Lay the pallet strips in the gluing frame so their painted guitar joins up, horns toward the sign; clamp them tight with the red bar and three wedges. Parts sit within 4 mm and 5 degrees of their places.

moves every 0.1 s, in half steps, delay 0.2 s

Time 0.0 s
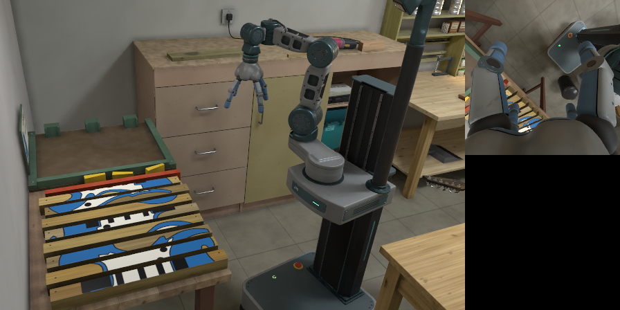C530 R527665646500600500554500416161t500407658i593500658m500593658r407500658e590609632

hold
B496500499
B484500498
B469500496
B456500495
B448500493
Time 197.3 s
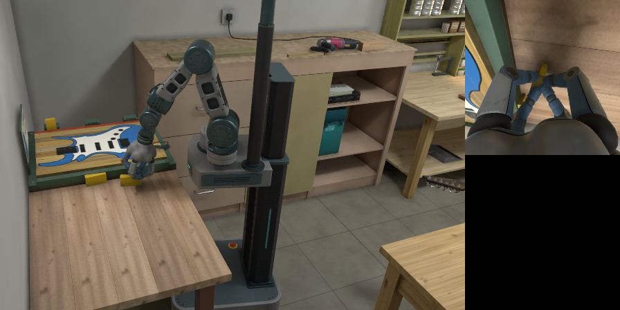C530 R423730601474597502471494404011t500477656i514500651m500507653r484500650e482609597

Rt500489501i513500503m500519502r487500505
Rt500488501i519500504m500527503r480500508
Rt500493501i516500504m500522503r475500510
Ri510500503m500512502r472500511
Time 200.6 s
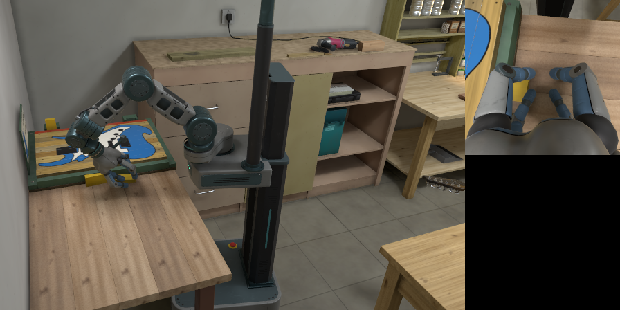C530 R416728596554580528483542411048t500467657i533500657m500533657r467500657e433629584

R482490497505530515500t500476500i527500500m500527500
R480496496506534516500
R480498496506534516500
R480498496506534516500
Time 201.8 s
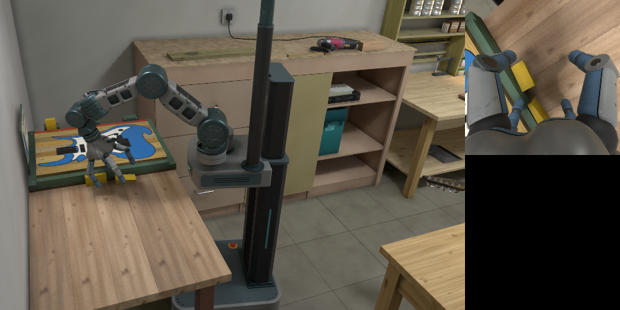C530 R405722593538592508423536448130t500425658i575500658m500575658r426500658e444630590

R482498494506534516500
R482500494506534516500
R482500494504534517500
R482498494504534517500
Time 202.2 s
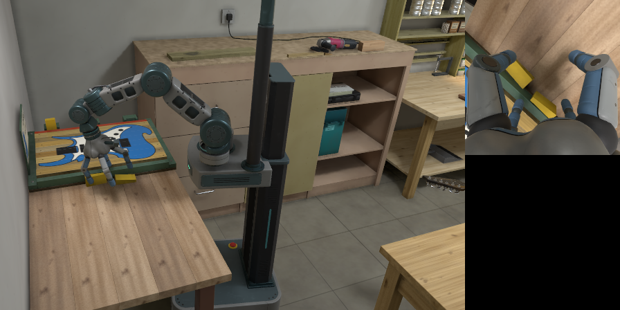C530 R400722592527596504408527470130t500425658i575500658m500575658r426500658e447628592

R480498496506534519500
R480498496507534518500
R482498494506532516500
R481498493506532516500
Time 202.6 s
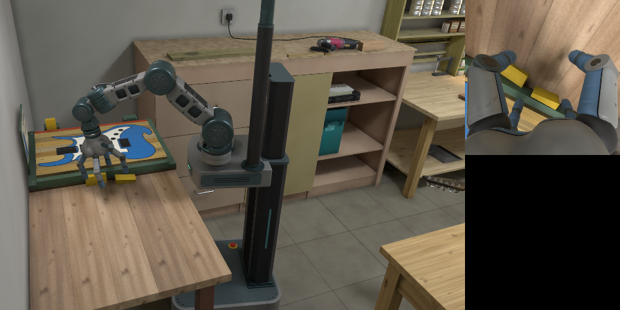C530 R396722591516599502401516495131t500425658i575500658m500575658r426500658e451627592

R479500494504534517500
R481502493506534519500
R482508494506532516500
R489516496505522512500
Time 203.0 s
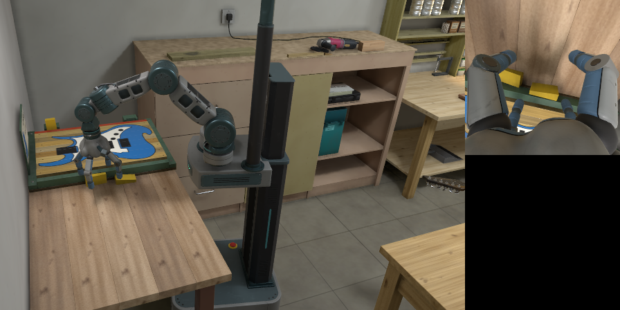C530 R392722590505600504402504520131t500425658i575500658m500575658r426500658e453626591

R493522498502512506500
R498516501
hold
hold
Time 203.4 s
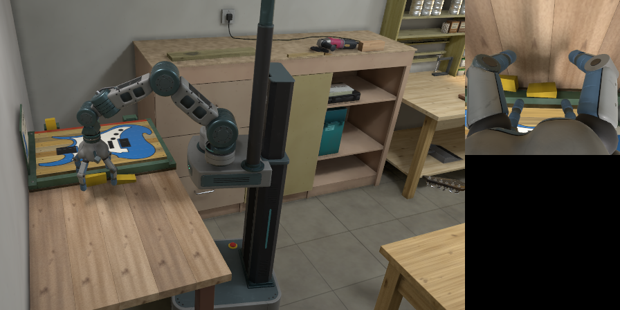C530 R389725589497600507407495536131t500425658i575500658m500575658r426500658e454627589

hold
R500500500e508508501
Re504508502
hold
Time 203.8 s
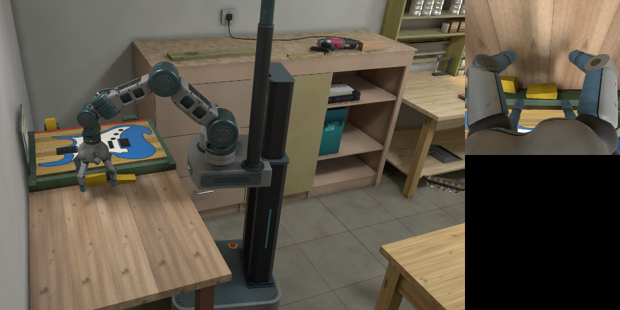C530 R389726589497600507407495537131t500425658i575500658m500575658r426500658e454627589

hold
hold
R502508499500502500500
R504516499
R504522499500502500500
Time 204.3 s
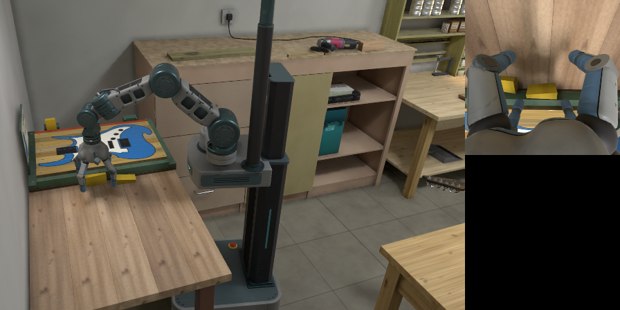C530 R389726589497600507407495537131t500425658i575500658m500575658r426500658e454628589

R503522500
R500522500
R500522500t500504500i496500500m500496500r504500500
R498518501
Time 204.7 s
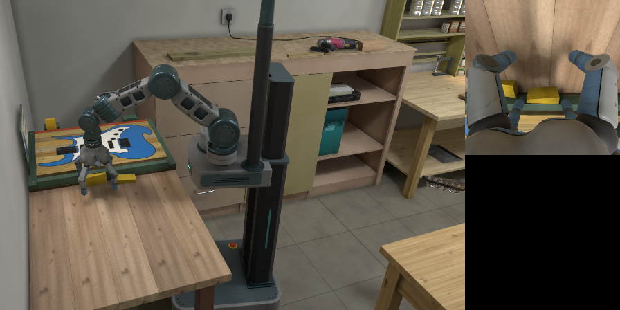C530 R389730589498600507408495538131t500425658i575500658m500575658r426500658e453629589

R498514504t500504500i496500500r505500500
R497508505t500504500i496500500m500496500r505500500
R498504507t500504500i496500500m500496500
R498500504i496500500m500496500
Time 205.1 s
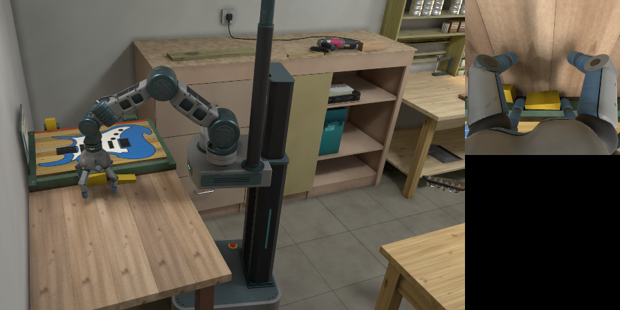C530 R389734589497600507408495538123t500429658i571500658m500571658r430500658e452631589

Rt500506500i490500500m500490500r510500500
Rt500514499i477500499m500478499r524500498
Rt500519498i471500497m500470497r531500496
R503496495t500495500i508500500m500501500r497500500
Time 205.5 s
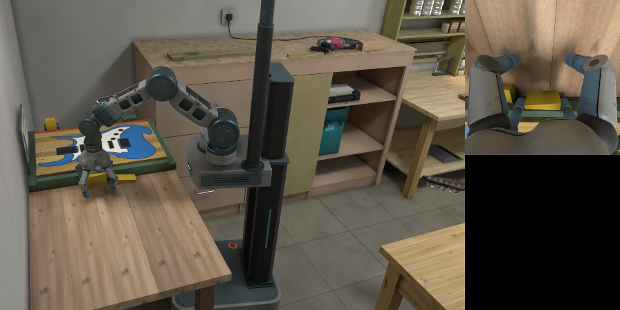C530 R389734590497600507408495538114t500434658i566500658m500567658r434500658e451631590

R508494488
R520494475r496500500
R531498465r498500500
R536500459
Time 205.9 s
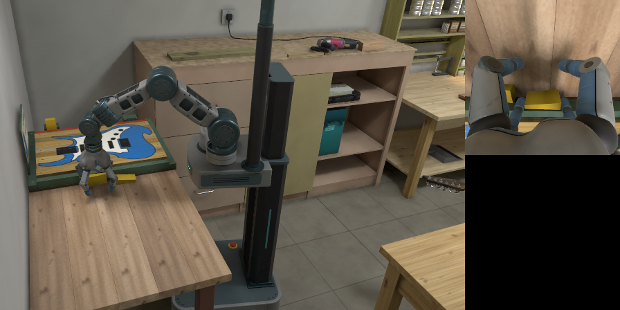C530 R389733589497600507408495538111t500438658i559500658m500567658r433500657e452630589

R534500460e529496485
R533500461m500499499r501500500e531502487
R531500465e529498488
R520502477r502500500e513498491
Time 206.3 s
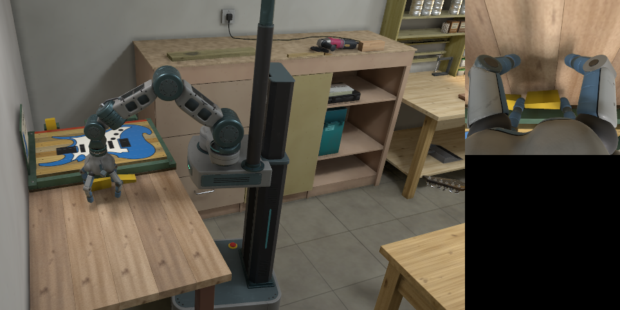C530 R396733581497600507408495538114t500434658i566500658m500567658r431500657e458629586

R508506491500500500500t500493500i506500500m500506500r496500500e505500496
Rt500491500i508500500m500509500r492500500e499498498
R500502497
R502500496m500504501r496500500
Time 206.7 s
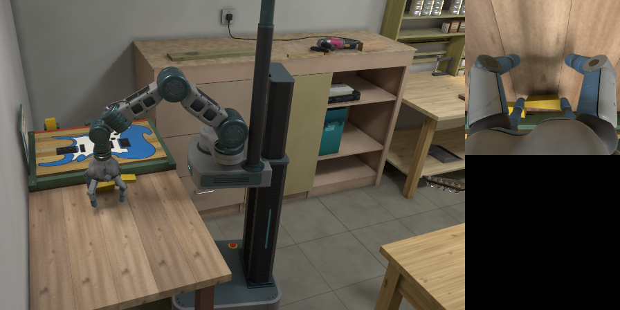C530 R400734576497600508408494538117t500432658i568500658m500568657r431500657e461629584

R503500495
Rm500499500r501500500
R502498499m500499500
R500484500
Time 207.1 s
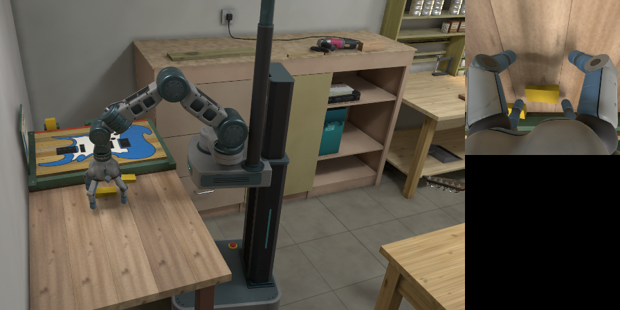C530 R401734575497600508408494538131t500425658i574500658m500576658r425500658e461629584

R500466500
R500454500
R501452502
R508466509
